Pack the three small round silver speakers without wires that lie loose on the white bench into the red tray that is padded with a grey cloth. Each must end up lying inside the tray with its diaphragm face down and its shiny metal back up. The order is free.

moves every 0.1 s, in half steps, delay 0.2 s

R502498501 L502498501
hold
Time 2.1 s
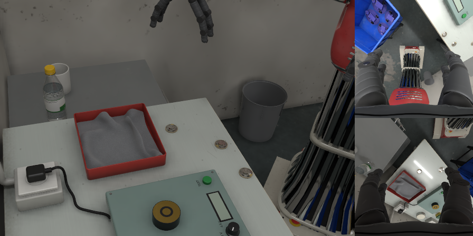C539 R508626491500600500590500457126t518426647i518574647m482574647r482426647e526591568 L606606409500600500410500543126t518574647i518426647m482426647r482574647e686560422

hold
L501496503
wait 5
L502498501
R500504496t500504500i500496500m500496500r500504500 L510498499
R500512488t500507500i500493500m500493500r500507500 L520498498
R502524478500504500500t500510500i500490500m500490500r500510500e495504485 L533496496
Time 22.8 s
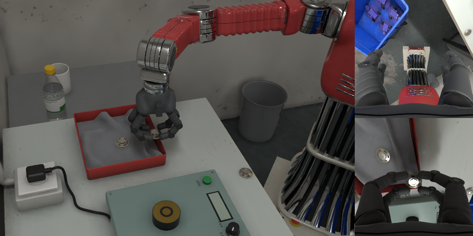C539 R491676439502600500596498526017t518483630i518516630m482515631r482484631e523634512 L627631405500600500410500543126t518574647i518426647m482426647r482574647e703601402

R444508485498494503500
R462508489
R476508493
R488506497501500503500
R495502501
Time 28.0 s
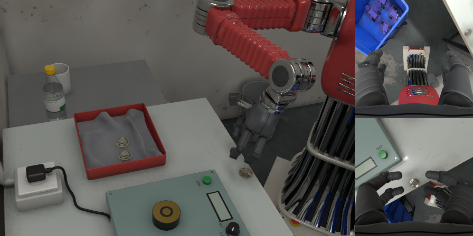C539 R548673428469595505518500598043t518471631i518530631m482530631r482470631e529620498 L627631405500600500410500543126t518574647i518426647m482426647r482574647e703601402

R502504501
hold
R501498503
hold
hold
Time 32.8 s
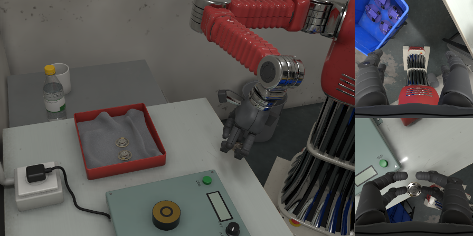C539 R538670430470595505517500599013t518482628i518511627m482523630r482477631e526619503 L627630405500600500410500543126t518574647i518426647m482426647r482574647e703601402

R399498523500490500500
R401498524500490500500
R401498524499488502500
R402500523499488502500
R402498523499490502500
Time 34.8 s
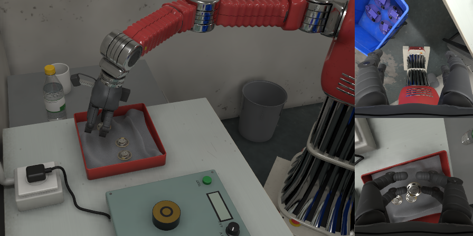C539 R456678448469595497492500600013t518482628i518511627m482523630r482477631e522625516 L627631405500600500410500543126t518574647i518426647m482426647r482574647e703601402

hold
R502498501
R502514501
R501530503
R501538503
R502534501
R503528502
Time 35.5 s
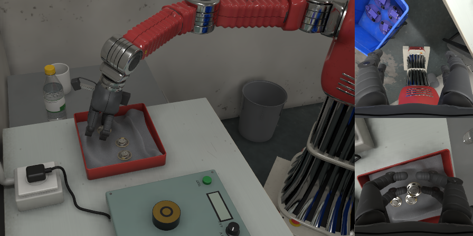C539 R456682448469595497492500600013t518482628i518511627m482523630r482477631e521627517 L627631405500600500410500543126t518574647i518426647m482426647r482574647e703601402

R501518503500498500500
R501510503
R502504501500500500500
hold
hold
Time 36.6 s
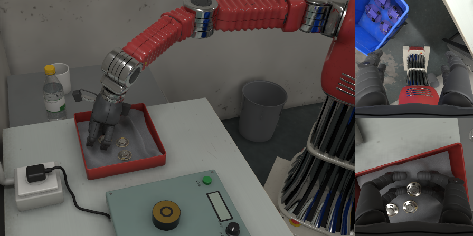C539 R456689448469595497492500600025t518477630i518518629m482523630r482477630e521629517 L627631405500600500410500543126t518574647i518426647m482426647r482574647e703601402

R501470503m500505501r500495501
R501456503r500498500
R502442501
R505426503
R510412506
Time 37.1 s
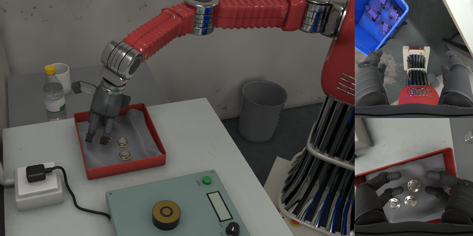C539 R457680448469595497492500600046t518469631i518531631m482531631r482469631e521626517 L627631405500600500410500543126t518574647i518426647m482426647r482574647e703601402

R518410513
R525412517
R526428518
R526442515
R522458513
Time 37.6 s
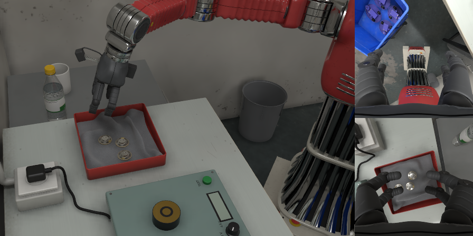C539 R461659450469595497492500600046t518469631i518531631m482531631r482469631e521619520 L627631405500600500410500543126t518574647i518426647m482426647r482574647e703601402

R517470510
R510482506
hold
hold
R501496503
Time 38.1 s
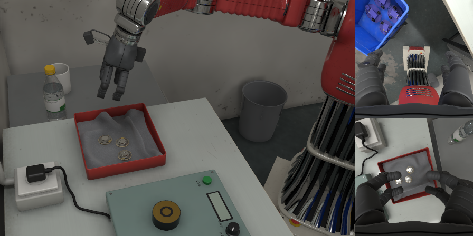C539 R465651453469595497492500600046t518469631i518531631m482531631r482469631e521616524 L627631405500600500410500543126t518574647i518426647m482426647r482574647e703601402

hold
hold
hold
hold
hold
hold
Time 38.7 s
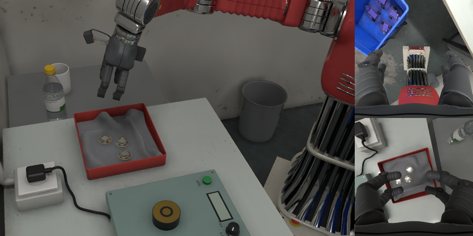C539 R465651453469595497492500600046t518469631i518531631m482531631r482469631e521616524 L627631405500600500410500543126t518574647i518426647m482426647r482574647e703601402

hold
hold
hold
hold
hold
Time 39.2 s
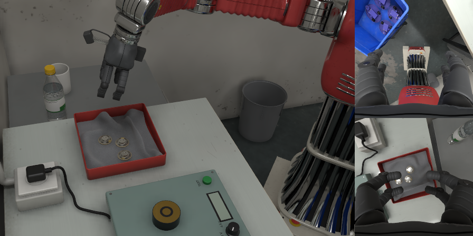C539 R465651453469595497492500600046t518469631i518531631m482531631r482469631e521616524 L627631405500600500410500543126t518574647i518426647m482426647r482574647e703601402

done
